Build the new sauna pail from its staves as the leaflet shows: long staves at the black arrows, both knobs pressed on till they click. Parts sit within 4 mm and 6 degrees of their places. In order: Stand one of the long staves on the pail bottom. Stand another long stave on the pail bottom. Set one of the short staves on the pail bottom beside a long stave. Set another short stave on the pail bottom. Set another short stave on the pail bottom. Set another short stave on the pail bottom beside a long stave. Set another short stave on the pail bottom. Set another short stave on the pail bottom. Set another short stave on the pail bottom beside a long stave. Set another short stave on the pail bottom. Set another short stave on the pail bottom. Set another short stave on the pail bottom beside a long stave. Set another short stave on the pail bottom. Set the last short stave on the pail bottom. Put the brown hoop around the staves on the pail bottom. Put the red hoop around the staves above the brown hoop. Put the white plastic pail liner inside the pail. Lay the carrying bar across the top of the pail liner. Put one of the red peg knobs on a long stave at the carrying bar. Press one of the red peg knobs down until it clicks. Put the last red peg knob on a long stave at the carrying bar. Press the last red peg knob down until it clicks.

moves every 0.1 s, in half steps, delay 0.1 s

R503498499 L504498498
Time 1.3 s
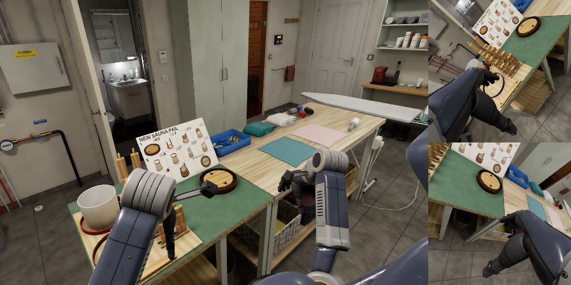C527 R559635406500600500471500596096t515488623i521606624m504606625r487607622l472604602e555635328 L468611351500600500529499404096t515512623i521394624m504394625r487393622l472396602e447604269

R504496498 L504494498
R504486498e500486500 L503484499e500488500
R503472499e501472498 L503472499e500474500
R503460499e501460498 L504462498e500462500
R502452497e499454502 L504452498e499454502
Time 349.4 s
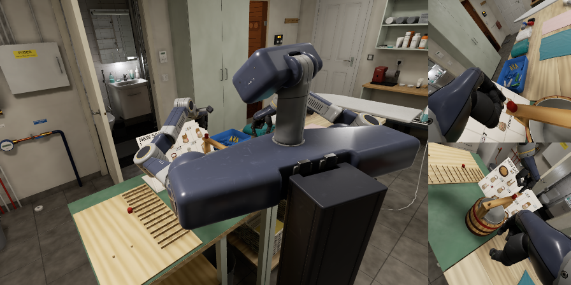C527 R549614495500600500406500534019t515523625i515571626m507543575r490540566l479539560e635593451 L485619527515596523472526408000t521456583i517450625m506456575r490460566l478461560e442603423

Lt495551536i499455500l501500500
Lt496548516i500463495
Lt499525501
Lt499512497
hold
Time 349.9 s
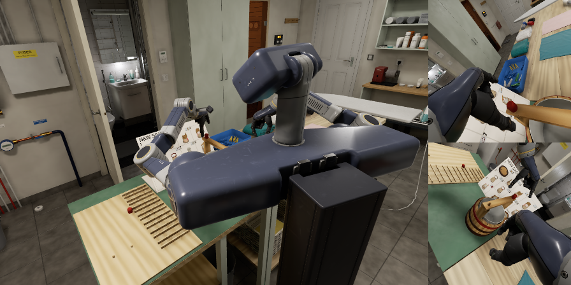C527 R549615495500600500406500534019t515523625i515571626m507543575r490540566l479539560e635593451 L484619528515596523472526408064t515507624i515399625m506456575r490460566l478461560e442603423

Lt499500500i500502500
R509490501500504500500 L488498485500496500500t500486501i500511501
R523480505500508500500 L470498472499492502500t500484501i500512500
R543478511500516500500 L450512456496488502500t500487500e459506467
R564486519501524498500 L435530445496484502500t500489500i500508499e448518451
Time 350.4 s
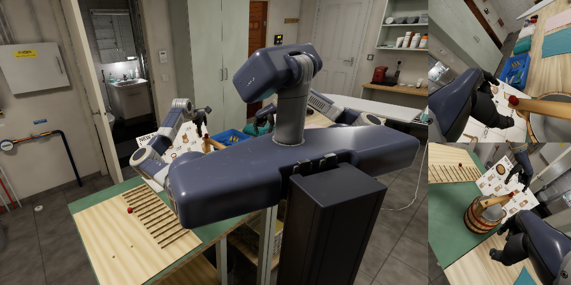C527 R551613496499600500407500537019t515523625i515571626m507543575r490540566l479539560e636592450 L481619525514596523474526407053t515500625i515408626m506456575r490460566l479461560e439604421

R575496524501526498500 L428542438495482504500t500486500i500512500e450528445
R575502524500526500500 L428548438493482503500t500486500i500513500e455530443
R561512520500522500500 L429550441492482502500t500489500i500512500e463530446
R539520513501516498500 L429548441492482502500t500501500i500502500e467528444
R518516505 L427548440493482503500t500499500i500503500m500500498r500500498l500499498e471528441
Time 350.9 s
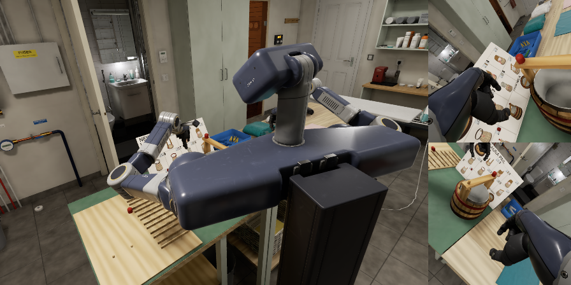C527 R571613502500600500419500558019t515523625i515571626m507543575r490540566l479539560e644593441 L460632508507598519492520402025t515481624i515425625m506456574r490460566l479461560e426611405

R506506499500502500500 L427548440493482503500t500499500i500504500m500500499r500499500l500499500e475528439
L427548440494482501500t500496500m500500501r500500501e479528439
L427548440493482500500t500499500i500501500m500500501r500500501e483526442
L429548441492482502500t500496500i500503500m500500499r500500499l501500499e487524442
L429548441493484503500t500500499i500500501m499500500r499500500l501500500e491524442
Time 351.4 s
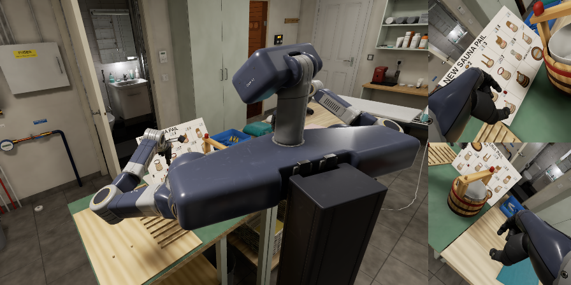C527 R572615503500600500420500560019t515523625i515571626m507543575r490540566l479539560e646594439 L439646491503599514509514401023t515480624i515428625m506457574r490460566l478460560e418619387

L429548441493482500500t500497499i500504499m500500499r500500499l501500499e494524442
L429548441493482500500t500499500i500501500m500500501r500500501l500500501
L429548441492482502500
L429548441492482502500
L429546441493482500500e504516453
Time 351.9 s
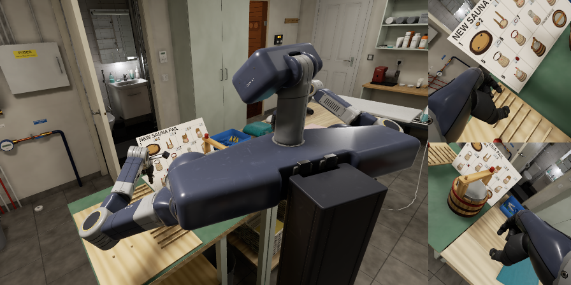C527 R572615503500600500420500560019t515523625i515571626m507543575r490540566l479539560e646594439 L421658477500600508524508403019t515477624i515430625m506457574r490460566l479461560e417627371

L426548441493482500500e505512456
L429548443493482500500e509516460
L435550445494484498500e510516466
L448548455496486500500e510516473
L464542470497490501500e510514485
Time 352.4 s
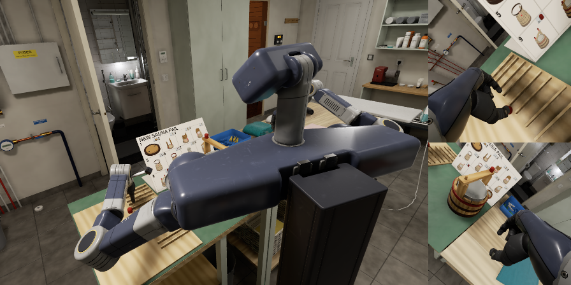C527 R572614503500600500420500560019t515523625i515571626m507543575r490540566l479539560e646594439 L399673460500600501542501409019t515477624i515429626m506457574r490460566l479461560e419631358

L482528484
L494510494
hold
hold
hold
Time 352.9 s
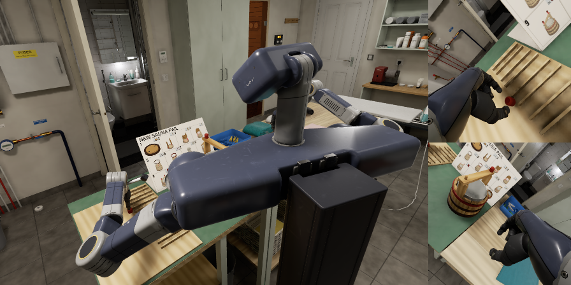C527 R572615503500600500420500560019t515523625i515571626m507543575r490540566l479539560e646594439 L396679457500600500544500410019t515477624i515429626m506457574r490460566l479461560e421634356

hold
hold
L503498499
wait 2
L501516498
L501532498498500499500
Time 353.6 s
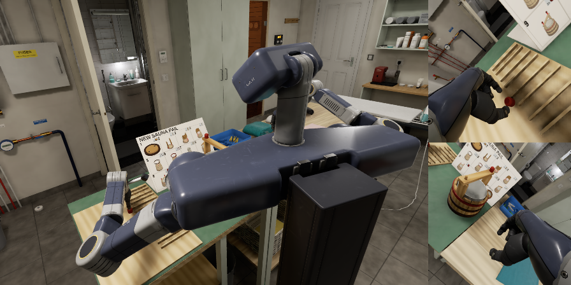C527 R572615503500600500420500560019t515523625i515571626m507543575r490540566l479539560e646594439 L396679457500600500544501410019t515477624i515429626m506457574r490460566l479461560e421634356

L503536499
L501530498
L501518498
hold
hold
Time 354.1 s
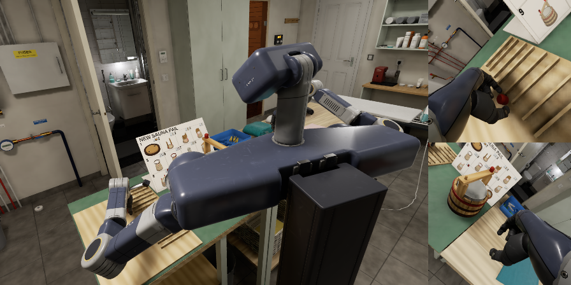C527 R572615503500600500420500560019t515523625i515571626m507543575r490540566l479539560e646594439 L396687457500600500544499410019t515477624i515429626m506457574r490460566l479461560e423637357

Lt500496500i500505500
Li500506500
Lt500496500i500506500
Lt500496500i500506500
Lt500496500i500506500
Lt500496500i501506500
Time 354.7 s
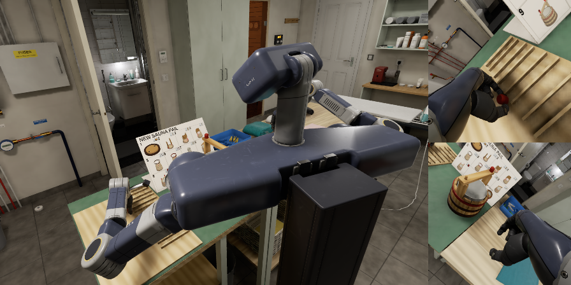C527 R572615503500600500420500560019t515523625i515571626m507543575r490540566l479539560e646594439 L396687457500600500544500410012t515473624i515436626m506457574r490460566l479461560e423637357

Lt500499500i500503499
Lt500497499i501504498m500500498r500500498l500500498
Lt500494499i501506499m500500497r500500497
Li501505499l500500497
Lm500500497r500500497
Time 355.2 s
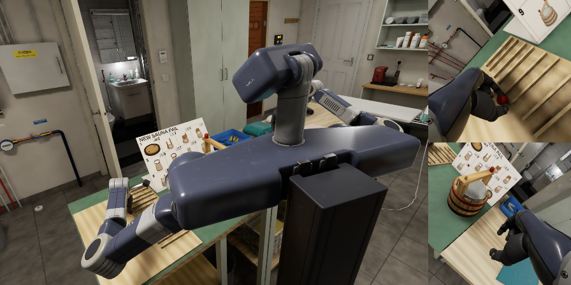C527 R572615503500600500420500560019t515523625i515571626m507543575r490540566l479539560e646594439 L396687457500600500544500410009t515472625i516439626m506456573r490460565l478460559e423637357

hold
hold
L501480498
L507458500502502501500
L529446507502506501500e485478502
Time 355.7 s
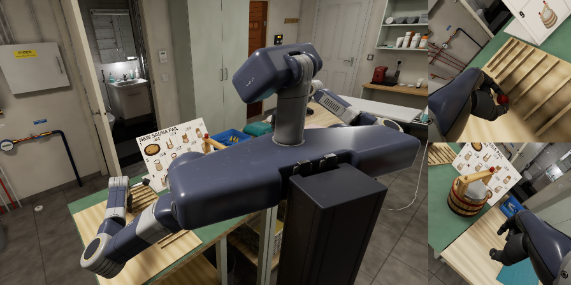C527 R572615503500600500420500560019t515523625i515571626m507543575r490540566l479539560e646594439 L397684457500600500544500410009t515471625i516439626m506456570r490460562l478461557e423636357

L554442515500512500500
L573444523500518500500
L583446526500520500500
L586448529500520500500e487478532
L587450527500520500500e486474536
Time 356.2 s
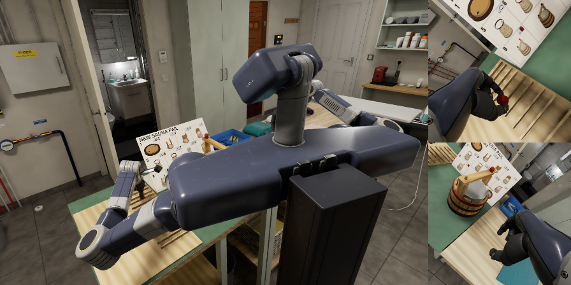C527 R572614503500600500420500560019t515523625i515571626m507543575r490540566l479539560e646594439 L412670462499600500532501405009t515471625i516439626m506456570r490460562l478461557e419632359

L585452526500520500500e490476541
L585450526499522497500e492476547
L585450526499522497500e493474552
L587450527500520500500e497474557
L586450529500520500500e499472561
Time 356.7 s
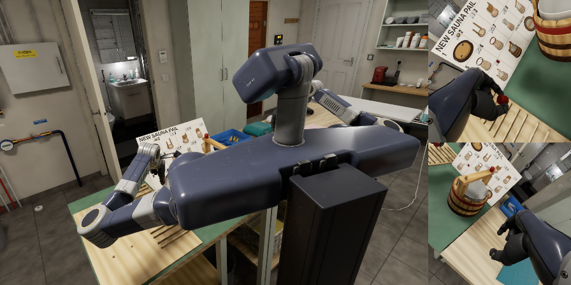C527 R572615503500600500420500560019t515523625i515571626m507543575r490540566l479539560e646594439 L436656470500600500513500401009t515471625i516439626m506456570r490460562l478461557e417625371

L585450526500520500500e503470563
L585450526500520500500e507470564
L585450526501520498500e512468567
L585450526501520498500e517466567
L584450527500520500500e521466568
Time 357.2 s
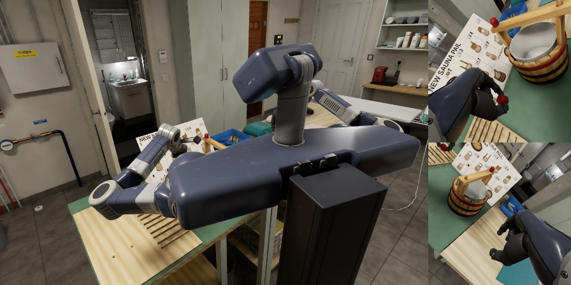C527 R572615503500600500420500560019t515523625i515571626m507543575r490540566l479539560e646594439 L462641479500600500492500400009t515471625i516439626m506456570r490460562l478461557e418616388

L584450527500520500500t501495499i500505499m500500499r500499499l501500499e527464569
L585450526501520498500e534466569
L585450526501522498500e540464568
L585450526500522500500
L584450525501520498500
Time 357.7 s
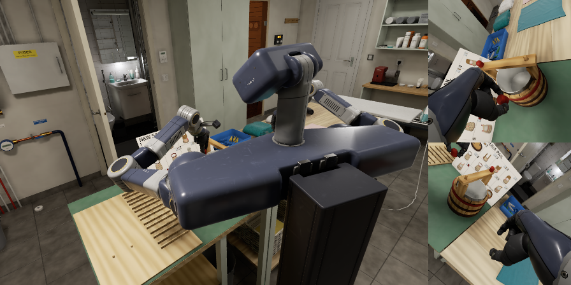C527 R573615503500600500420500560019t515523625i515571626m507543575r490540566l479539560e646594439 L486628487500600500471500404009t516471625i515439626m506456569r490459561l479460556e426606407

L584452525501520498500
L584464525502520501500e557466555
L579480524502518501500e555474547
L554508515501512498500
L527530505501508498500
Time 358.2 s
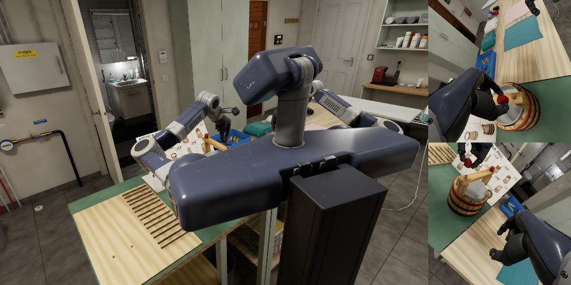C527 R573615503500600500420500560019t515523625i515571626m507543575r490540566l479539560e646594439 L508619494499600500456500410009t516471625i515439626m506456569r490459561l479460556e441597423

L507526500
hold
hold
hold
hold
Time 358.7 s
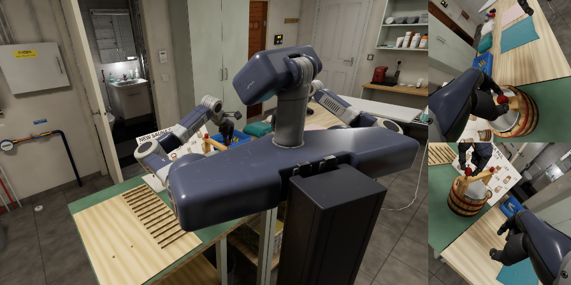C527 R572615503500600500420500560019t515523625i515571626m507543575r490540566l479539560e645594439 L511623495500600500453500412009t516471625i515439626m506456569r490459561l479460556e443600424

hold
L498500496
L496500495
hold
hold
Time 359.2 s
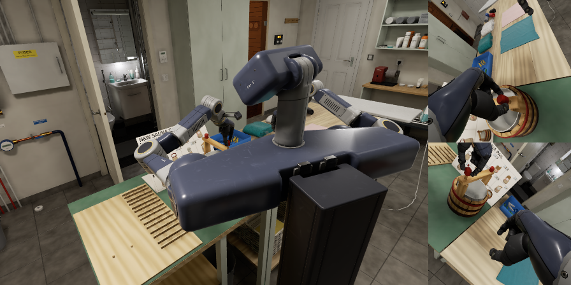C527 R573615503500600500420500560019t515523625i515571626m507543575r490540566l479539560e646594439 L511623495500600500453500412009t516471625i515439626m506456569r490459561l479460556e443600424

hold
L499506497
L499510497498500499500
L499510497
L499510497
L499510497
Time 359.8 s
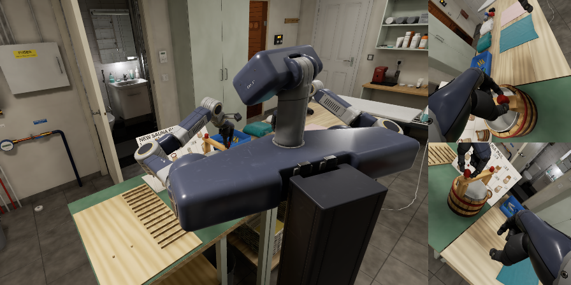C527 R573615503500600500420500560019t515523625i515571626m507543575r490540566l479539560e646594439 L511625495500600499453500412009t516471625i515439626m506456569r490459561l479460556e443601424

L498506496
L498504496
hold
hold
hold
L499502497
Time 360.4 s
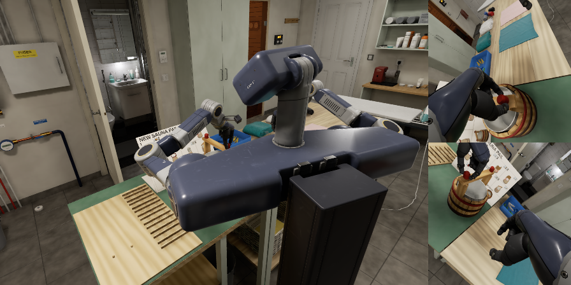C527 R573615503500600500420500560019t515523625i515571626m507543575r490540566l479539560e646594439 L511627495500600499453500412009t516471625i515439626m506456569r490459561l479460556e443602424

L499508497499500502500t500496499i501504499
Lt500499500i500501500
Lt500501500i500499500
Lt500502500i499498500
Lt500503500i499497500
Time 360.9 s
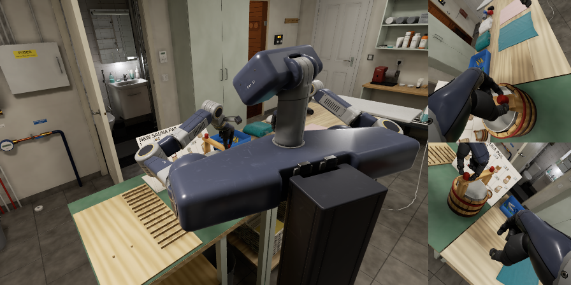C527 R573615503500600500420500560019t515523625i515571626m507543575r490540566l479539560e646594439 L512628495500600499453499412010t516472625i515438626m506456569r490459561l479460556e443603424

Lt500504500i499495500
Lt500506499i500491499m500500502r500500502l500500502
Lt500503499i500493499
Lm500500502
Li500499500m500500502r500500502l500500502
